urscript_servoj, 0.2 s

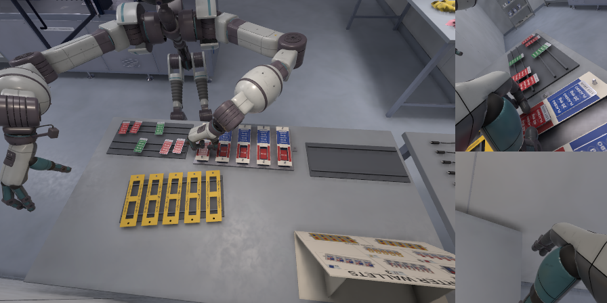R joints 131 45 -79 78 -122 87 -120, 948 -356 159, 0 0 -100, 86 -51 0, 119, tips 21 -14 152, 30 130 154, 6 130 155. L joints 132 46 -96 92 124 -66 -61, 755 131 28, 3 0 -100, 16 99 1, 17, tips 24 -32 133, 26 -83 135, 9 -55 81. Torso joints 277. Base. Camera 1284 214 761, -57 2 -82, 8 100 -3
servoj([2.2840, 0.7786, -1.3784, 1.3592, -2.1371, 1.5209, -2.0863]) # right
rq_move(0) # right
set_thumb([0.021, -0.014, 0.152]) # right
set_index([0.030, 0.130, 0.154]) # right
set_middle([0.006, 0.130, 0.155]) # right
servoj([2.3045, 0.8088, -1.6808, 1.6123, 2.1726, -1.1503, -1.0698]) # left
rq_move(219) # left
set_thumb([0.024, -0.032, 0.133]) # left
set_index([0.026, -0.083, 0.135]) # left
set_middle([0.009, -0.055, 0.081]) # left
set_torso([0.277])
set_base([0.000, 0.000, 0.0000])

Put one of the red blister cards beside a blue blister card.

rq_move(207) # left
set_thumb([0.024, -0.029, 0.133]) # left
set_index([0.025, -0.088, 0.135]) # left
set_middle([0.009, -0.055, 0.080]) # left
